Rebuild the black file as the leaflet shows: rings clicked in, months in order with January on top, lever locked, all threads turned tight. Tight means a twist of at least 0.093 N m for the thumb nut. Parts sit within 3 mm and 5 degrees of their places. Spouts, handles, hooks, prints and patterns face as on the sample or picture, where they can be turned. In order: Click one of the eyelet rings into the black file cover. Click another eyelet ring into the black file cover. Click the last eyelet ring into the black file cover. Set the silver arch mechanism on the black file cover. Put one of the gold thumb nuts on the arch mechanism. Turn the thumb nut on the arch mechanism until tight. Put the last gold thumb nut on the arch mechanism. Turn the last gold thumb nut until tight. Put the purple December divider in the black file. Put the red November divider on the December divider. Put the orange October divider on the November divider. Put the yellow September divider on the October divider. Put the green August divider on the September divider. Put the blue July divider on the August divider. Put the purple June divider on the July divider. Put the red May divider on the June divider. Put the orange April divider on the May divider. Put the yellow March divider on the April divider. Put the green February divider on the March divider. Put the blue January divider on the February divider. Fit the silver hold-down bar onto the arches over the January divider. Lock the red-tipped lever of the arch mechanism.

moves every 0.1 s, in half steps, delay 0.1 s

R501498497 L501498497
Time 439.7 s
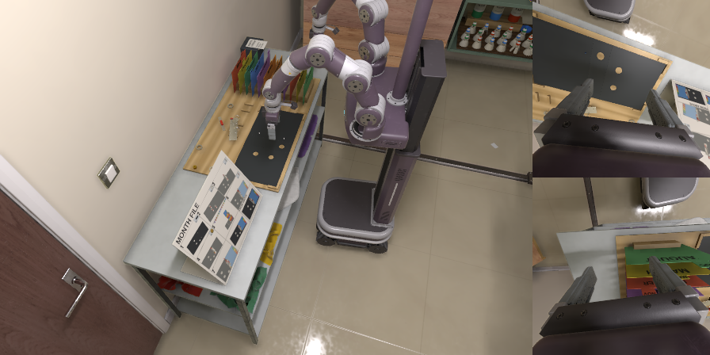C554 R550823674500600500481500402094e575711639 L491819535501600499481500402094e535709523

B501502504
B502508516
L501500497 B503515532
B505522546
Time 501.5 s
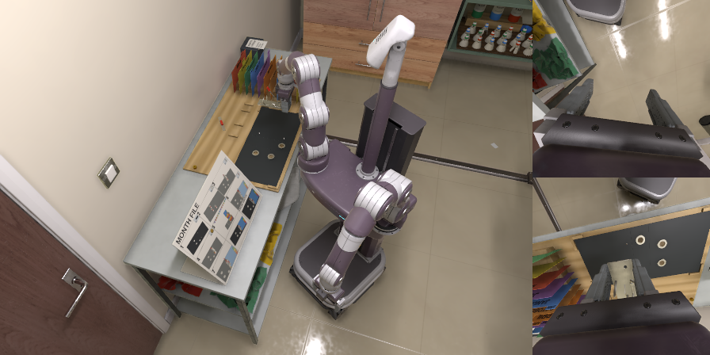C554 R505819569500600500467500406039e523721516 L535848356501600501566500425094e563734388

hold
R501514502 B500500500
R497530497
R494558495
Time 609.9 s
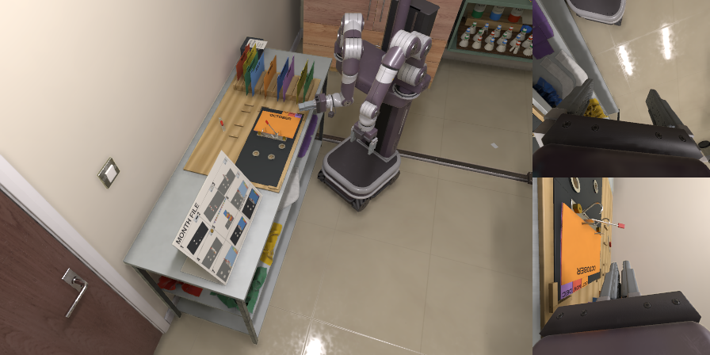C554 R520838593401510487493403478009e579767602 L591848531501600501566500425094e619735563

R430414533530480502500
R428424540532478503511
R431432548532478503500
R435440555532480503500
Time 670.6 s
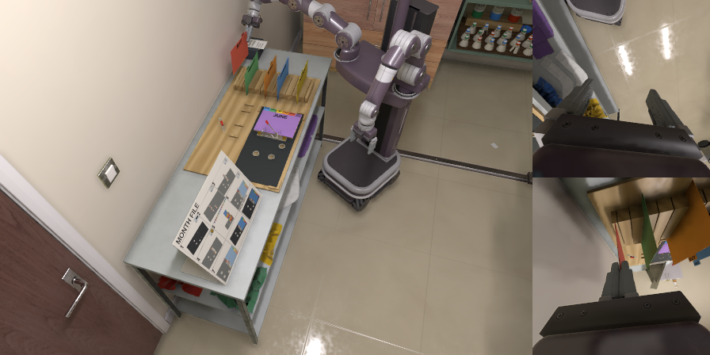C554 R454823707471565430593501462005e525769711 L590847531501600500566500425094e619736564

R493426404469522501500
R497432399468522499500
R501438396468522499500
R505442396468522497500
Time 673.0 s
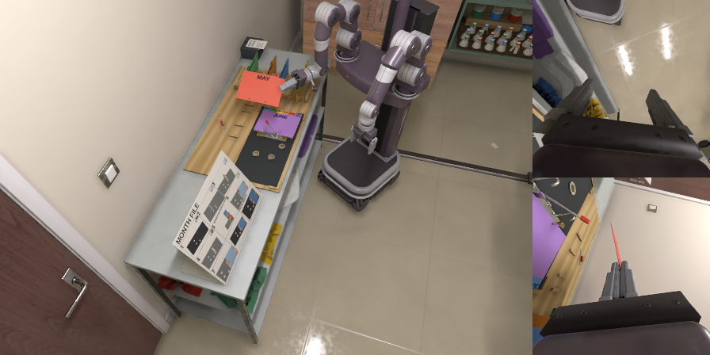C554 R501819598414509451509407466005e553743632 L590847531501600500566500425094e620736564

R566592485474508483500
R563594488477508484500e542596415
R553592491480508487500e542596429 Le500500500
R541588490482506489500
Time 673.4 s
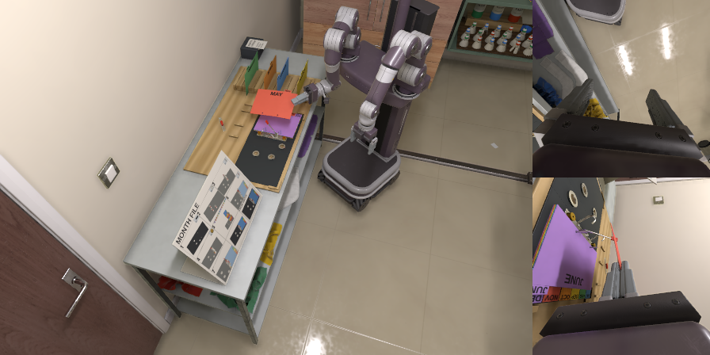C554 R515838595412511455496401483005e561762613 L591848531501600500566500425094e620736564

R524568491487502491500
R510544493493500496500
R503522497
hold
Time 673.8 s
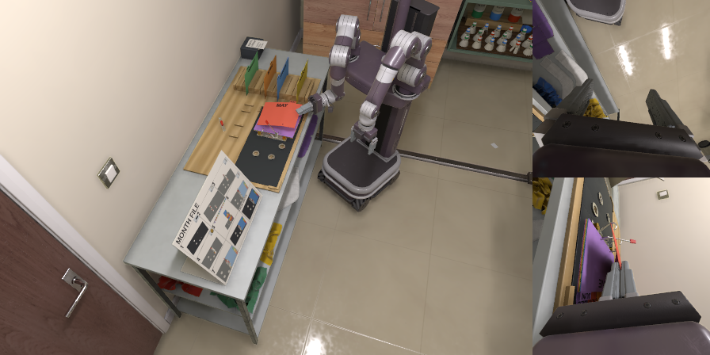C554 R519851593411511456492401492005e567777605 L591848531501600501566500425094e620736564

hold
hold
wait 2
R497498503
hold
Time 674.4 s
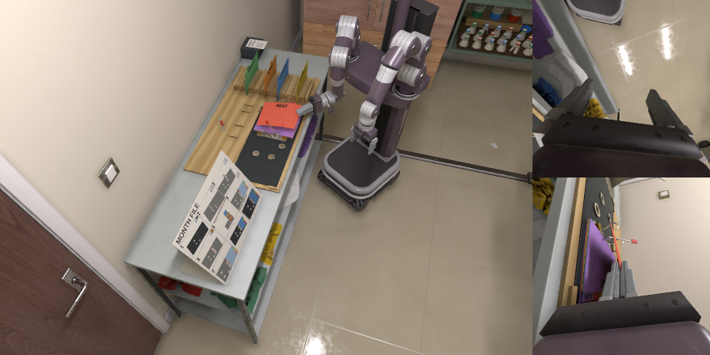C554 R519852593411511455492401491005e567778605 L591848531501600501566500425094e620736564

hold
hold
R496492495
R490484486500498500500
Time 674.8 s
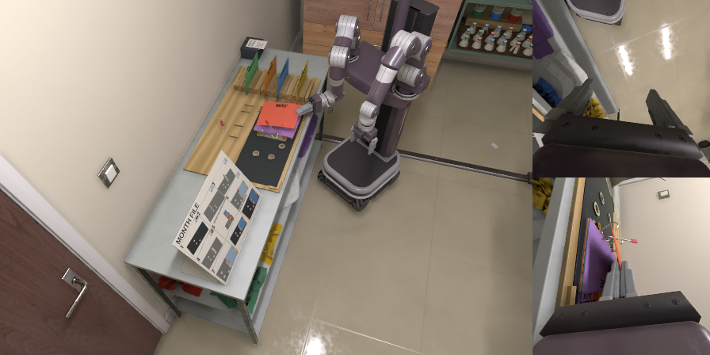C554 R519851593411511455492401491005e566778605 L591848531501600501566500425094e620736564

R486486479
R487492479
R492496488
hold
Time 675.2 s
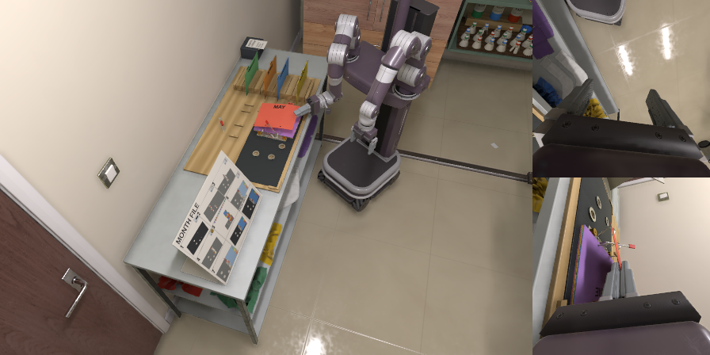C554 R516849588412511455492401491005e565775606 L591848531501600501566500425094e620736564

R501498502
hold
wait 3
R502500501
hold
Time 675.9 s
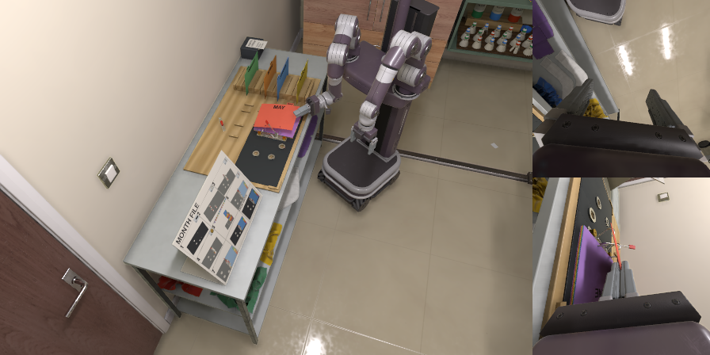C554 R516849588412511455492401491005e564775606 L591848531501600501566500425094e620736564

hold
hold
R499500502500498500500
R497502503
R499508502500498500500
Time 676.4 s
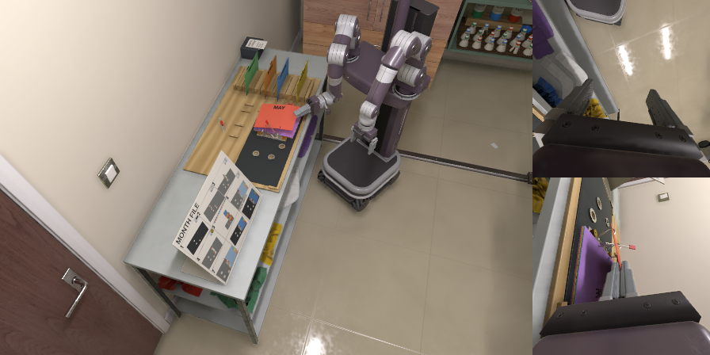C554 R516850588412511454492401491005e564775606 L591848531501600501566500425094e620736564

R501512502
R502516501
R502520501
R503524503
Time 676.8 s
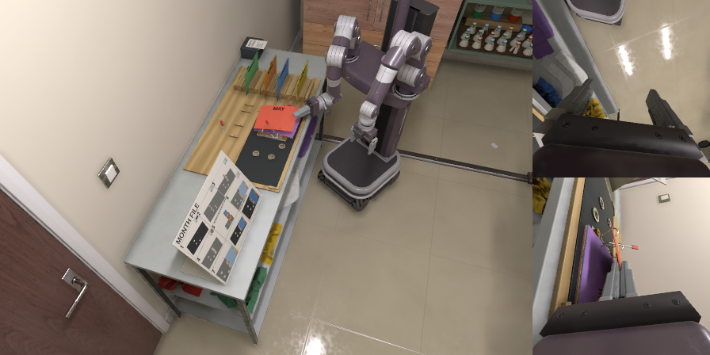C554 R515852588412511453492401491005e563778606 L591848531501600501566500425094e620736564

R502524501
R502524501499500498500
R500522500499500496500
R500512500
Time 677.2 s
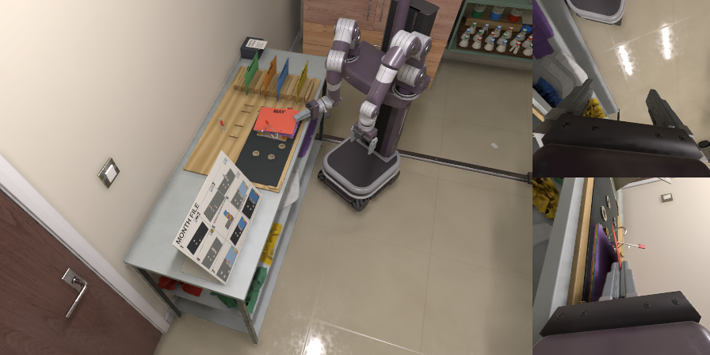C554 R516858588412511454492401491005e563784605 L591848531501600501566500425094e620736564

hold
hold
hold
R501498502500498500510
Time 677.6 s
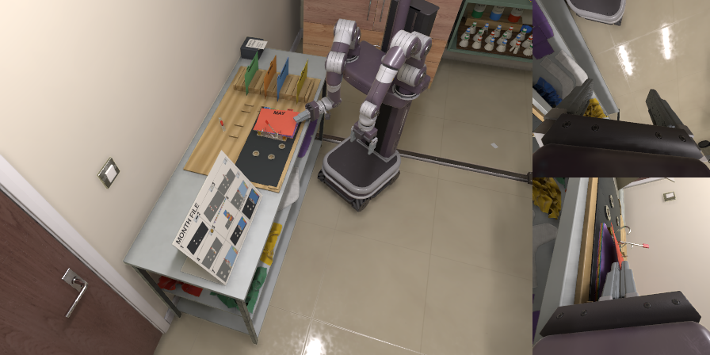C554 R516860588412512454491401492005e563785604 L591848531501600501566500425094e620736564

R501498502500498500505
hold
hold
R509498503
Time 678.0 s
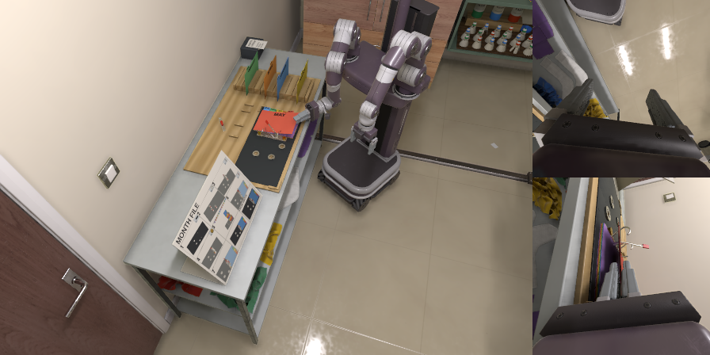C554 R516859588413512453491401491009e563785605 L591848531501600501566500425094e620736564

R523498508
R537498514
R549498519
R540480515
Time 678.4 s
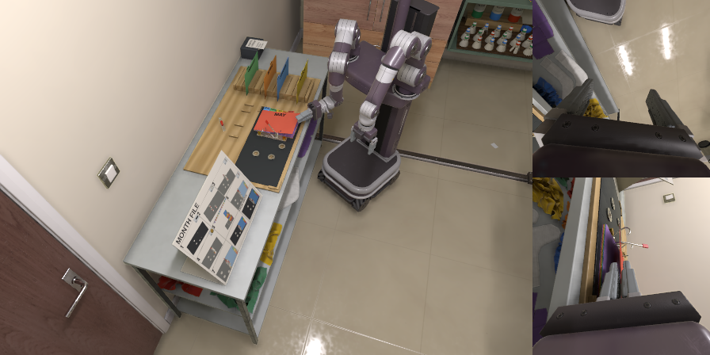C554 R520859589413513453490401491009e567785604 L591848531501600501566500425094e620736564

R512448505505498503500
R480422497514494504500
R458410493519488507500
R447406497522486510500
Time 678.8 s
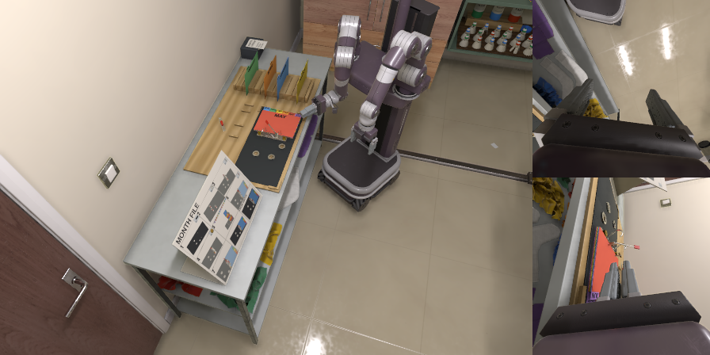C554 R523850590414514452492401486009e570775605 L591848531501600501566500425094e619736564

R440404503522484512500
R441406513525482514511
R443410525527480515500e449404594 Le500502500
R447416539527480515500
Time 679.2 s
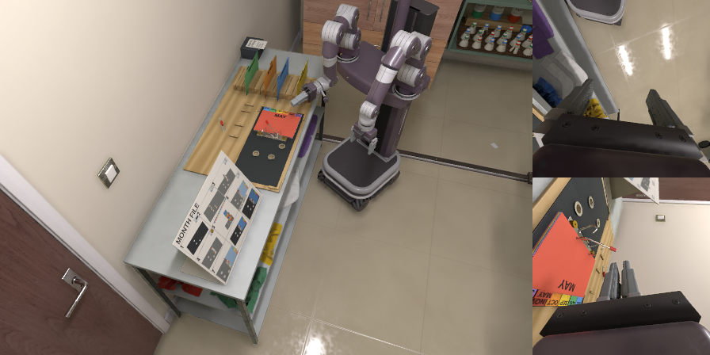C554 R511831591419516444502405469015e557753620 L590848531501600501566500425094e620736564

R450424550526480517500
R457434561527478519500
R465440571527478519500
R470448582527478519500
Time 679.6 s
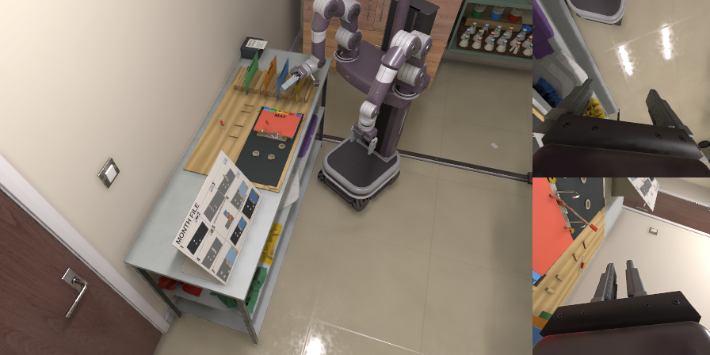C554 R501815600426519436519414453020e552736643 L590848531501600501566500425094e620736564

R474454589527480519500
R480464595525480520500
R486472602525478520500
R490480607523478520500
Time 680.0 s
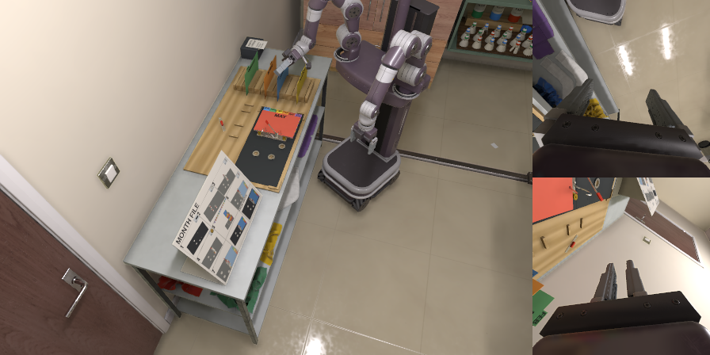C554 R495805618433521429539428442020e555727663 L590847531501600501566500425094e620736564

R494488608523480520500
R499494609520480519500
R502500608518480520500
R505506609518480520500
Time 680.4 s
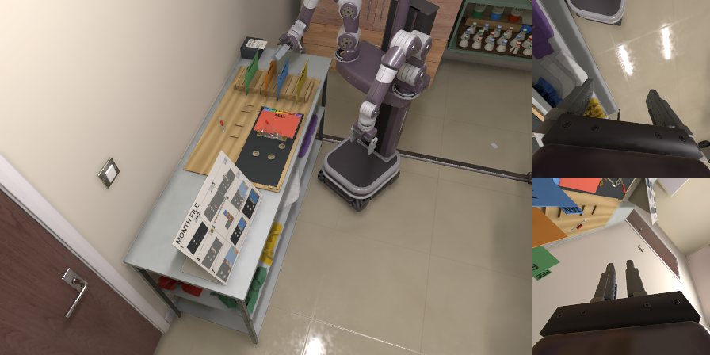C554 R494802641442524423558446439020e557726677 L590847531501600501566500425094e620736564

R507512608518480520500
R508520606518478520500
R508528604516478520500
R509534602516478520500
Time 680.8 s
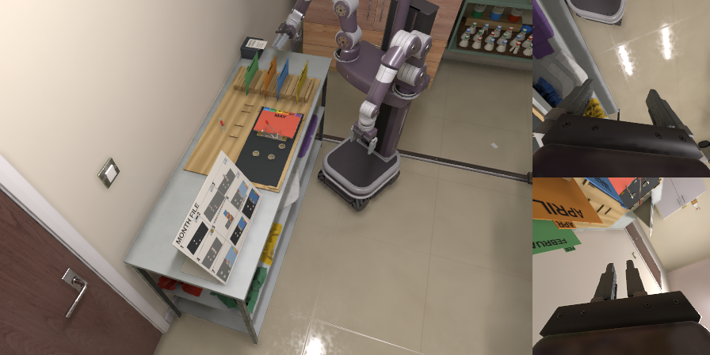C554 R495805664450527418574464443020e554731691 L590847531501600501566500425094e620736564

R510544599517478522500
R508556591515478523500
R505570582515478523500
R502584562514478521500
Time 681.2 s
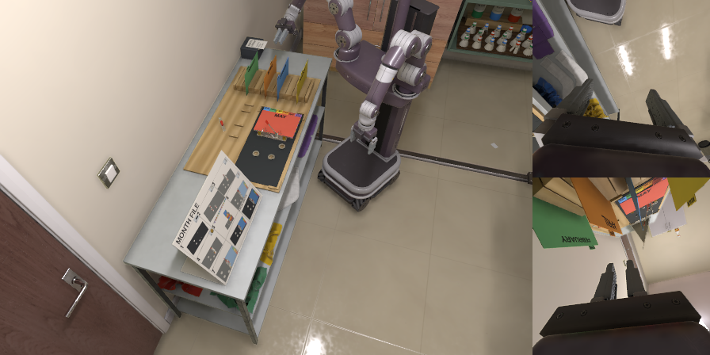C554 R497814686459530414587484453020e549741706 L590847531501600501566500425094e620736564

R497598540513480517500
R492604515510484514500
R489604491507490510500
R489588476504494505500
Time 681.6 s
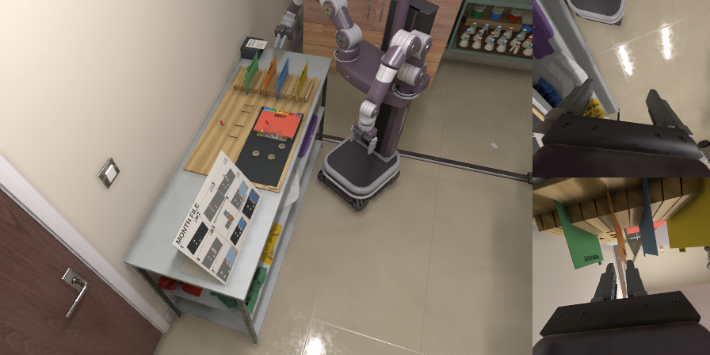C554 R497831696467533412593498464020e543759717 L590847531501600500566500425094e620736564

R491562476502498501500
R495536483
hold
R501502496
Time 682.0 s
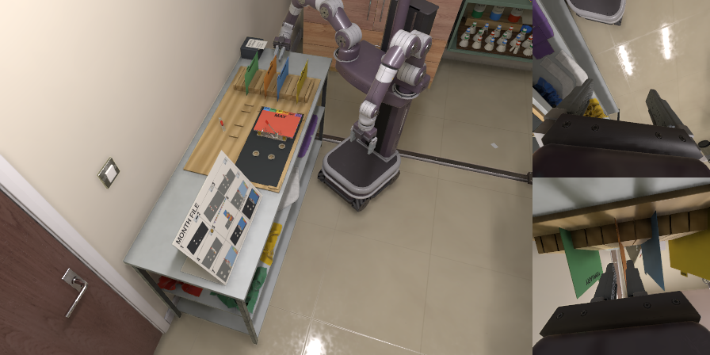C554 R495848693469534411595503468020e538769719 L590847531501600500566500425094e620736564

hold
hold
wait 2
R501496498
R503496495
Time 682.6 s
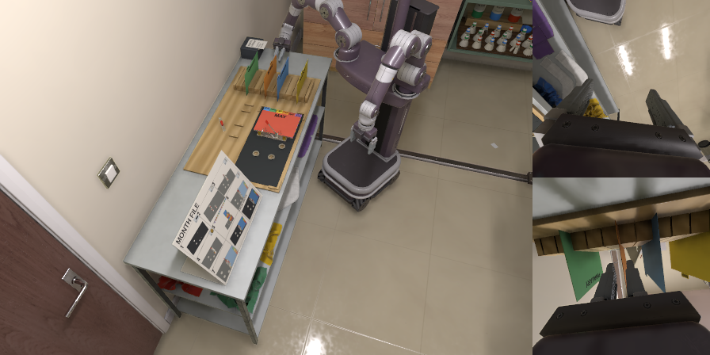C554 R495848692469534411595503468020e538769719 L590847531501600500566500425094e620736564

hold
R502498499
hold
R502498499
R499502490
R496504480498500501500
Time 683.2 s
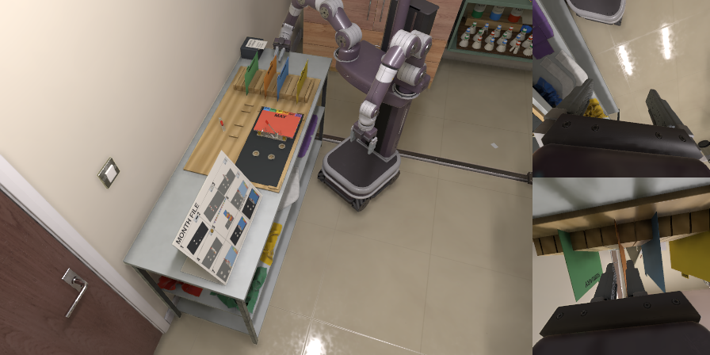C554 R495848692469534411595503468020e538769718 L590847531501600500566500425094e620736564

R495508474
R494508473498498501500
R495508474
R494504481
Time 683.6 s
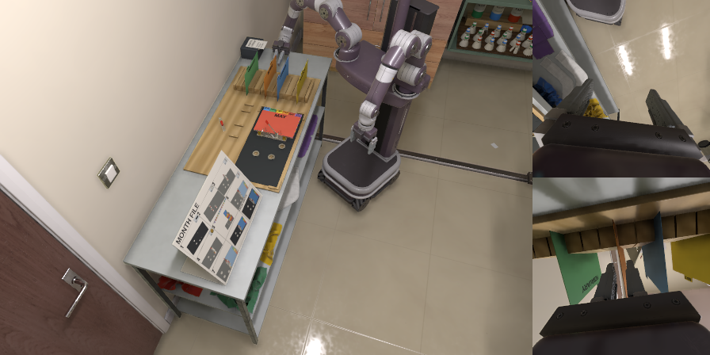C554 R494850687470533411595502469020e535770716 L590847531501600500566500425094e620736564

R499502488
hold
hold
R502498501500500500480
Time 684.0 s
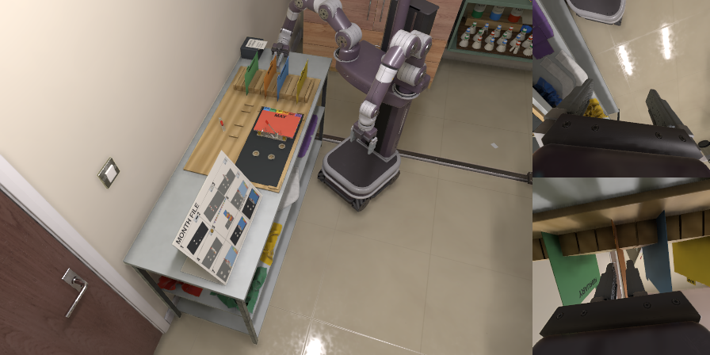C554 R493851684470533411595502469020e534771715 L590847531501600500566500425094e620736564

hold
hold
hold
hold
hold
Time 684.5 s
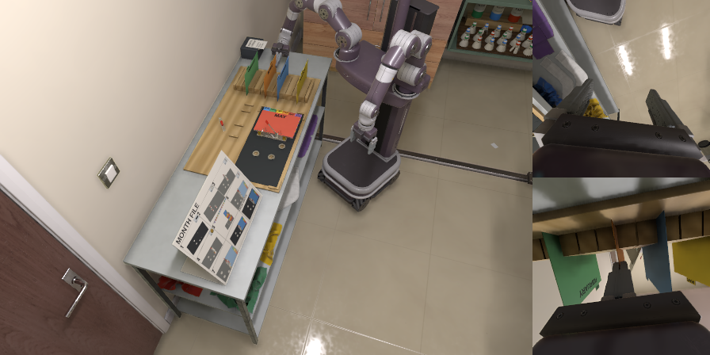C554 R493851684470533411595502469001e534771715 L590847531501600500566500425094e620736564

R502480499
R502460499
R502434499
R501414496500502500500
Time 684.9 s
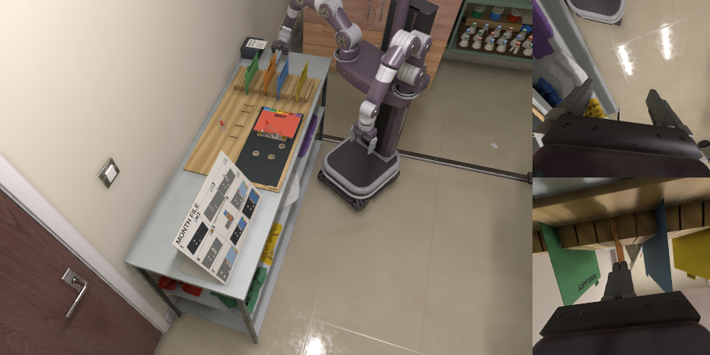C554 R493847685470533411595502469001e535767714 L590847531501600500566500425094e620736564

R497400482497508497500
R494396464492514494500
R489400447488520489500
R485404434486524487500
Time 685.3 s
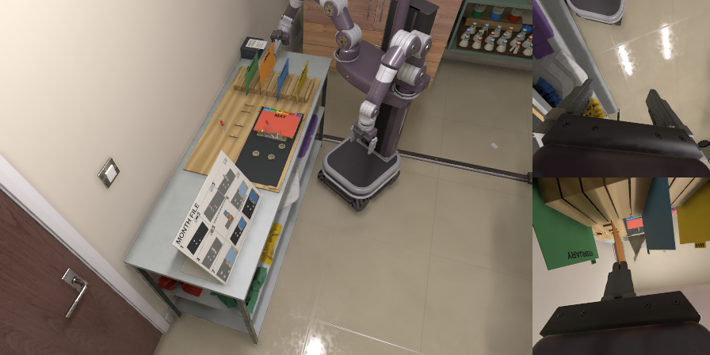C554 R491825680464532412592498461001e540751708 L590847531501600500566500425094e620736564

R484410425481526487500
R487418420479528485500
R488428416478530483500
R489438414478530483500
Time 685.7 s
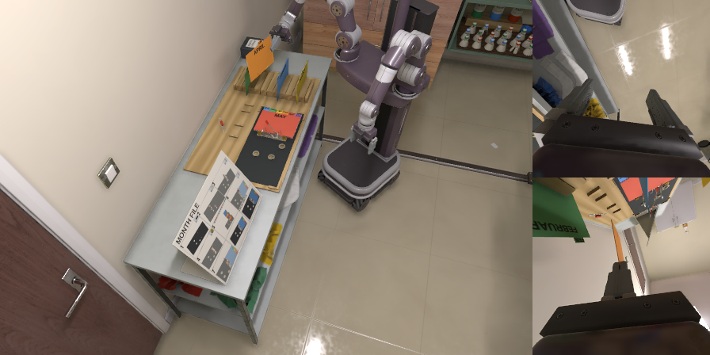C554 R488808664450526418582482445001e547736693 L590847531501600500566500425094e620736564

R493448412477528484500
R495458414475526486500
R497468418475526486500
R499478419473528485500
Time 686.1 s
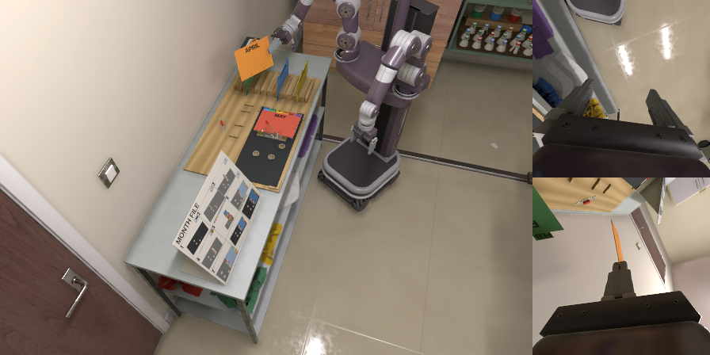C554 R486798645436520425566464434001e555727679 L590847531501600500566500425094e620736564

R503488420473526485500
R508498422473526487500
R513508425471526488500
R516516428471524486500
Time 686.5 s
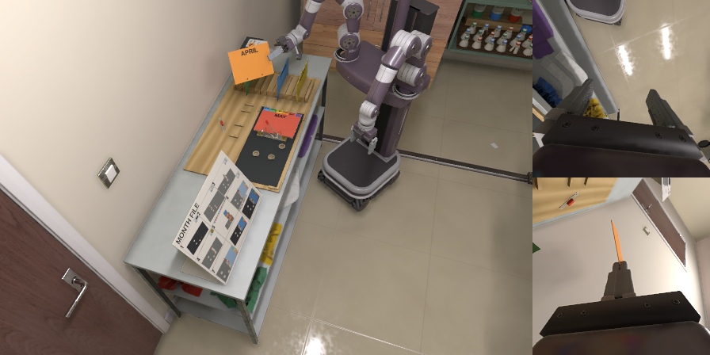C554 R486796629424514436548445431001e559725668 L590847531501600500566500425094e620736564

R520524432471524488500
R523532435471524488500
R526542440469524488500
R530546445470524490500
